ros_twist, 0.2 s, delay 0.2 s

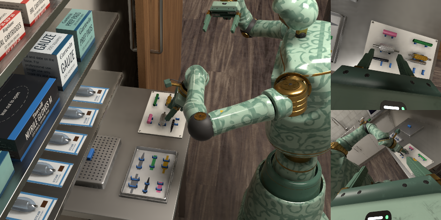R 407 -93 324, 4 88 -48, 96 -16 -21, 110. L 527 166 64, 48 8 -87, 17 -99 0, 64. Camera 116 1461 1189, 24 -73 -63, -95 -32 0

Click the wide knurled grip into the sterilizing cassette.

right_twist: {linear: {x: 0.000, y: 0.000, z: 0.000}, angular: {x: 0.00, y: 0.00, z: 0.00}}
right_gripper: {position: 0.110}
left_twist: {linear: {x: 0.029, y: 0.004, z: -0.056}, angular: {x: 0.00, y: 0.00, z: -0.02}}
left_gripper: {position: 0.064}
